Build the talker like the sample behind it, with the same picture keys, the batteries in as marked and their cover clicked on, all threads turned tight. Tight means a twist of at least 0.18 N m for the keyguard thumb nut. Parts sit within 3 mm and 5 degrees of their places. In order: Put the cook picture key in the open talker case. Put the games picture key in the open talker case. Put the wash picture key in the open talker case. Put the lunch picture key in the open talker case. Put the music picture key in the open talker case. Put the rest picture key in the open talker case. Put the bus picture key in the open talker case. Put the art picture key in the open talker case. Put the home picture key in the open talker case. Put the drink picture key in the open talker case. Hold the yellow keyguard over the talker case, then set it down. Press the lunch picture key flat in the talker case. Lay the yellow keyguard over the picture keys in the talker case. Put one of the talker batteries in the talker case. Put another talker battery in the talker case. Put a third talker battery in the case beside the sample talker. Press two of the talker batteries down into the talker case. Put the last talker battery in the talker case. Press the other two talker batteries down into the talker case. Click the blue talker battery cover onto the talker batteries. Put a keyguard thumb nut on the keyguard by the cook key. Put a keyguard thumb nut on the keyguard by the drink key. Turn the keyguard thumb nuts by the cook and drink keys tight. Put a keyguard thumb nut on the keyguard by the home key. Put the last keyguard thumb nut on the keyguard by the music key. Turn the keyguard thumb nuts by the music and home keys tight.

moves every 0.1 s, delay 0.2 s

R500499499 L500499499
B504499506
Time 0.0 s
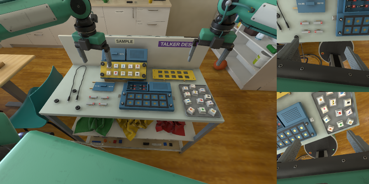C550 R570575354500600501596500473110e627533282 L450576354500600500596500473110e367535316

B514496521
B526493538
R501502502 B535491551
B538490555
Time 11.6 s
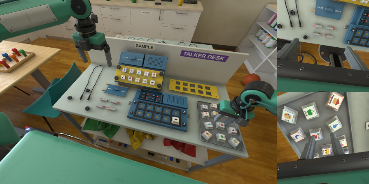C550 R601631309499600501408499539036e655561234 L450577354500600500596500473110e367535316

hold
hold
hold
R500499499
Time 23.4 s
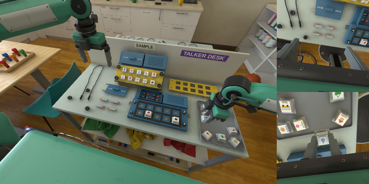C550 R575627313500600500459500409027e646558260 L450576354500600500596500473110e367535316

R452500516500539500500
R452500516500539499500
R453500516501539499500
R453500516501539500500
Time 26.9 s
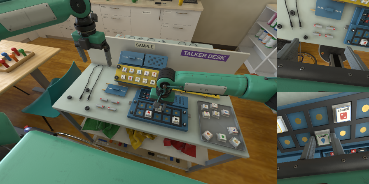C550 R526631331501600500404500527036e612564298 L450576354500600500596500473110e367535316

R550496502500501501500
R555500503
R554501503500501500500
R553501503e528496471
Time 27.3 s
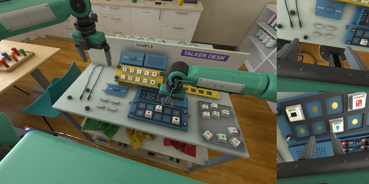C550 R542626332500600501404499528036e626562287 L451576354500600500596500473110e367535316

R554501503500502500500
R554501503
R554502503
R554502504500501499500
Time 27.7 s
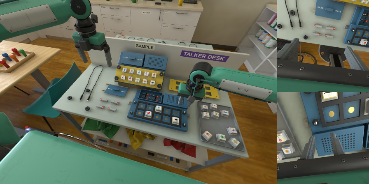C550 R565629334499600500404499529036e638563274 L450577354500600500596500473110e367535316

R550503503
R542506502500501500500
R531507502
R521506501
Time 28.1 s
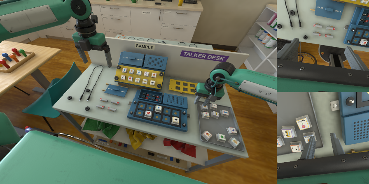C550 R586630336500600500405500530036e645563262 L450577354500600500596500473110e367535316

R511503500
hold
hold
hold
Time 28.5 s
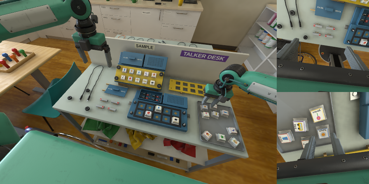C550 R594632336500600500405500531036e646564260 L450577354500600500596500473110e367535316

hold
hold
R499499500
hold
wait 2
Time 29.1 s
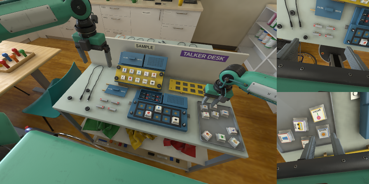C550 R594632336500600500405500531036e646564260 L450577354500600500596500473110e367535316

R499506498e499501502
R498514498e498502504
R499517498e498507503
R500514499e498506503
R500509498e499505501
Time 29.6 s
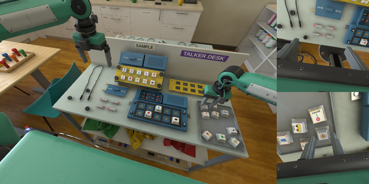C550 R593636336500600500405500531036e646564261 L450576354500600500596500473110e367535316

Re499503501
hold
hold
R500499500500499500484
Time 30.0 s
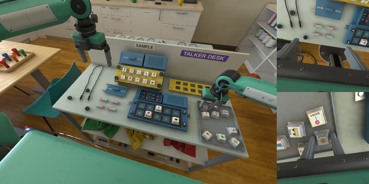C550 R593639336500600500405500531036e646566261 L450577354500600500596500473110e367535316

hold
R500499499
hold
R500497499
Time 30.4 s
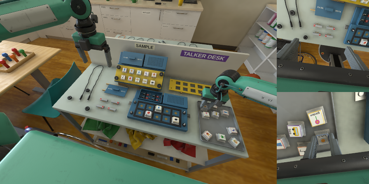C550 R593639336500600500405500530027e646566261 L450577354500600500596500473110e367535316

R499484499
R496471499500500500504
R483469499
R468475498
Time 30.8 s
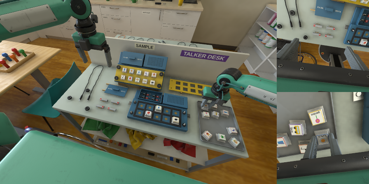C550 R593633336500600500405500530027e646564260 L450577354500600500596500473110e367535316

R455486498e485494526
R447495498500499500500
R443499498
R443500498500499500500
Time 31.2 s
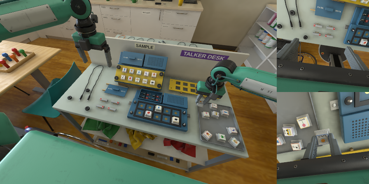C550 R575627336500600500404500530027e641561270 L450577354500600500596500473110e367535316

R444500497
R444500497500499500500
R444499498e464501535
R444499498500499500500e463501533
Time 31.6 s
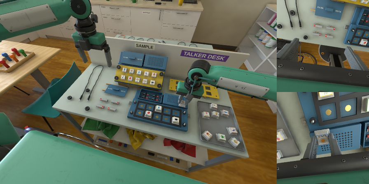C550 R551627335500600500404500528027e629563284 L450577354500600500596500473110e367535316

R445499498e461501531
R446500498
R451500498501499501500
R458500497
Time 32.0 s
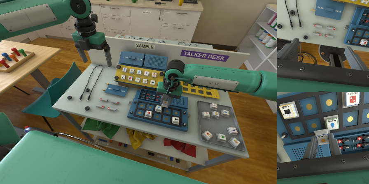C550 R527627335501600500404501527027e612562298 L450576354500600500596500473110e367535316

R471499498
R483499498500500500500
R493499499
hold
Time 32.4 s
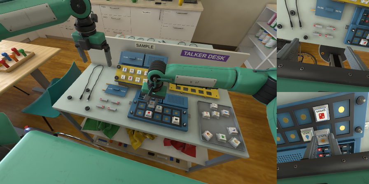C550 R514627335500600500404500527027e601563304 L451576354500600500596500473110e367535316

hold
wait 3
R502499499
hold
hold
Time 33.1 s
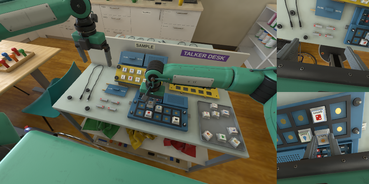C550 R513627335500600500404500527027e601563304 L451576354500600500596500473110e367535316

hold
R501508498
R500515498500501500500
R500517498
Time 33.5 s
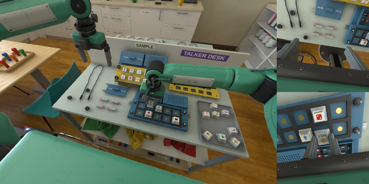C550 R514627335500600500404500527027e601564304 L451576354500600500596500473110e367535316

R501512499
R501506499
hold
hold
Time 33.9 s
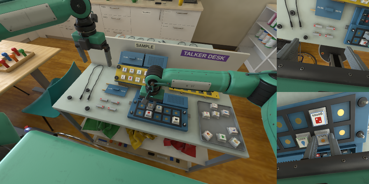C550 R513633335500600500404500527027e601567304 L451576354500600500596500473110e367535316

hold
R501501499500500500510 L488499492
R501499499500500500509 L474499485
R504488499500499500500 L466499481
